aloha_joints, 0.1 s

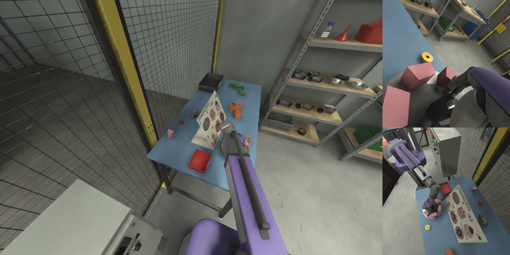R joints -21 84 121 -37 -82 90, 671 118 91, 0 0 -100, 43 -90 0, 50, tips 15 15 122, 23 80 123, 7 80 123, -8 32 78, -18 32 70. Torso joints 705. Base. Camera 31 203 837, 64 26 -72, 38 -92 0
[-0.361, 1.465, 0.121, -0.651, -1.434, 1.566, 0.54, 0.015, 0.015, 0.122, 0.023, 0.080, 0.123, 0.007, 0.080, 0.123, -0.008, 0.032, 0.078, -0.018, 0.032, 0.070, 0.705, 0.000, 0.000, 0.000]

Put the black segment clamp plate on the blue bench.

[-0.361, 1.460, 0.121, -0.650, -1.430, 1.568, 0.54, 0.015, 0.015, 0.122, 0.023, 0.080, 0.123, 0.007, 0.080, 0.123, -0.008, 0.032, 0.078, -0.018, 0.032, 0.071, 0.705, 0.000, 0.000, 0.000]
